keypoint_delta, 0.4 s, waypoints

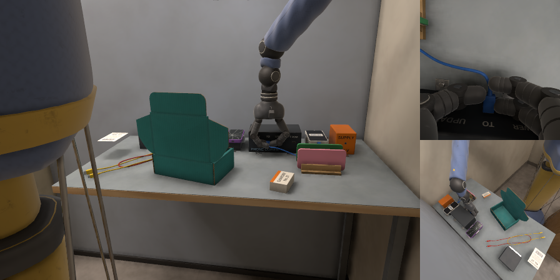R 205 364 1010, 0 100 -1, -99 0 14, 5, tips 0 -17 158, 15 7 161, -15 15 159. Base. Camera 400, -1 31 95, 100 5 0

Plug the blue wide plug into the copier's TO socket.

R500500502495500500505500499t500519488i500484491m500486492 B500500500
